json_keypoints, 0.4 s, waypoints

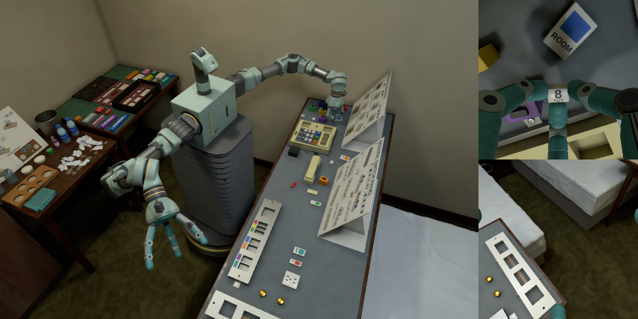R 485 -682 437, 76 -43 -49, -64 -63 -44, 142, tips 0 -82 147, 71 41 147, -71 41 147. L 470 556 45, 0 0 -100, 97 26 0, 14, tips 0 18 146, 14 -10 146, -9 -5 143. Base. Camera 876 -893 1182, -42 56 -71, 83 56 -6
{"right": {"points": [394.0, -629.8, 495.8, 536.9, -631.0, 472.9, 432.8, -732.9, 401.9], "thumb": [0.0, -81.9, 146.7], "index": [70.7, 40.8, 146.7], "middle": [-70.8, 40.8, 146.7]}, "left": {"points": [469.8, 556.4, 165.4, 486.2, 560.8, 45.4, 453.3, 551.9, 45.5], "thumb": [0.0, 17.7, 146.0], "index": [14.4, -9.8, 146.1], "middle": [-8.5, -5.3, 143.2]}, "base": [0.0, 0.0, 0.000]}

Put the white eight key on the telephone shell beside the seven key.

{"right": {"points": [393.5, -630.2, 495.7, 536.5, -631.4, 472.8, 432.4, -733.4, 401.8], "thumb": [0.0, -81.8, 146.7], "middle": [-70.7, 40.8, 146.8]}, "left": {"points": [437.0, 464.6, 210.0, 447.0, 462.3, 90.0, 427.5, 466.9, 90.0], "thumb": [0.0, 10.3, 143.1], "index": [8.8, -0.5, 142.0], "middle": [-7.1, -4.3, 142.7]}}
